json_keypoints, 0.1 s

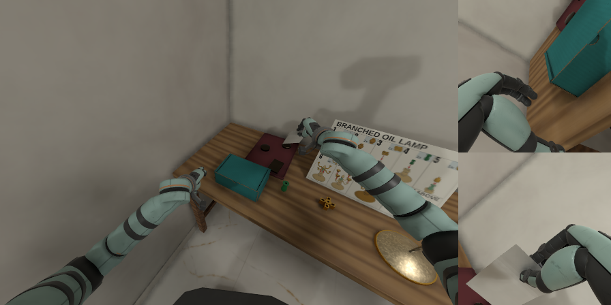R 659 -221 264, 62 7 -78, 77 12 62, 0, tips 13 34 104, 18 42 105, 3 43 105. L 485 163 117, 29 11 -95, -94 21 -27, 67, tips 13 0 104, 18 -79 105, 4 -79 105. Base. Head 5 37. Camera 128 8 611, 74 8 -67, 9 -100 -1
{"right": {"points": [584.9, -229.2, 358.3, 651.1, -221.9, 257.9, 666.6, -219.4, 270.3], "thumb": [12.9, 33.5, 103.9], "index": [17.6, 41.8, 105.3], "middle": [3.3, 42.5, 105.2]}, "left": {"points": [450.2, 149.8, 231.0, 444.7, 172.1, 105.5, 526.1, 153.7, 128.6], "thumb": [13.0, 0.4, 104.0], "index": [17.9, -79.1, 104.7], "middle": [3.7, -78.6, 105.1]}, "base": [0.0, 0.0, 0.000], "head": [0.094, 0.637]}

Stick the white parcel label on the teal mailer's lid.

{"right": {"points": [593.9, -223.4, 360.3, 656.9, -212.9, 258.2, 672.5, -209.6, 270.2], "thumb": [14.9, 44.3, 100.0], "index": [17.3, 34.4, 102.3], "middle": [4.1, 38.0, 102.6]}, "left": {"points": [462.6, 147.5, 229.8, 453.8, 168.8, 104.3, 534.9, 147.0, 124.7], "thumb": [12.9, 0.2, 104.0], "index": [18.0, -79.2, 104.7], "middle": [3.8, -78.1, 104.8]}, "base": [-0.1, 0.0, 0.000], "head": [0.096, 0.638]}
